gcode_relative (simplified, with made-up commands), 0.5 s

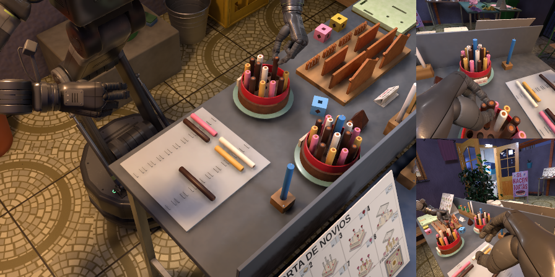R 411 -247 1157, -15 78 -61, 88 39 28, 24, tips 15 27 124, 23 66 126, 7 66 125, -10 40 66, -21 39 60. L 494 250 995, -6 -62 -78, -100 7 2, 2, tips 16 -35 124, 16 -58 125, 7 -45 63, -10 -43 56, -21 -39 52. Base. Camera 1104 -602 1932, -45 42 -79, 68 73 0

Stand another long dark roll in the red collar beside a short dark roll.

T2 G91 G1 X0.0 Y-0.2 Z-24.3 A0.0 B0.0 C0.0 S0.0
